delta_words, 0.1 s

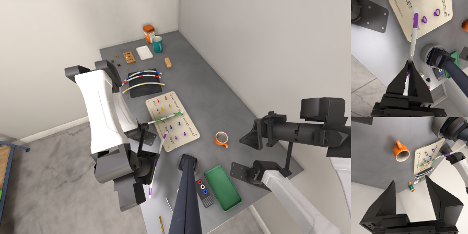R 279 449 160, -54 71 45, -82 -32 -48, 75. L -75 513 110, 28 95 14, 94 -25 -23, 8. Camera 628, 0 87 49, 100 0 0

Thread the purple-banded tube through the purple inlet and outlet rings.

R right 0 tipaway 0 L left 11 down 17 away 2 tipaway 1 cw 4 close 8
